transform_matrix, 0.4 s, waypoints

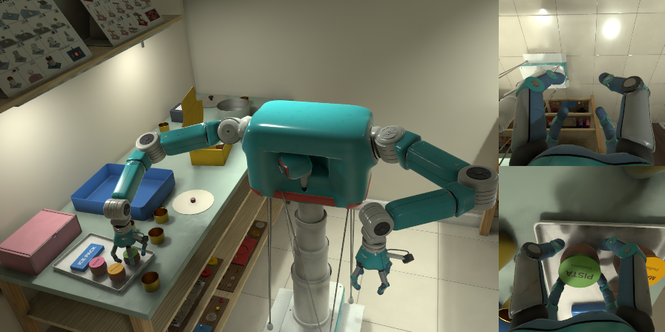R 410 -560 34, 0 0 -100, 66 -75 0, 68, tips 0 -41 123, 40 0 123, 0 40 123, -40 0 123. L 432 268 171, -1 0 -100, 72 69 0, 68, tips 0 41 123, 41 0 123, 0 -40 123, -40 0 123. Base. Camera 1320 311 1084, -79 -33 -52, -34 94 -8
right matrix: 0.752 0.659 0.003 0.410 0.659 -0.752 0.000 -0.560 0.003 0.002 -1.000 0.034; gripper: 0.068; thumb: 0.000 -0.041 0.123; index: 0.040 0.000 0.123; middle: 0.000 0.040 0.123; ring: -0.040 0.000 0.123
left matrix: -0.691 0.723 -0.007 0.432 0.723 0.691 0.003 0.268 0.006 -0.003 -1.000 0.171; gripper: 0.068; thumb: 0.000 0.041 0.123; index: 0.041 0.000 0.123; middle: 0.000 -0.040 0.123; ring: -0.040 0.000 0.123
base: 0.000 0.000 0.000

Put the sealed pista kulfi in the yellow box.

right gripper: 0.057; thumb: 0.000 -0.036 0.123; index: 0.035 0.000 0.123; middle: 0.000 0.035 0.123; ring: -0.035 0.000 0.123
left index: 0.042 0.000 0.122; middle: 0.000 -0.041 0.123; ring: -0.041 0.000 0.123
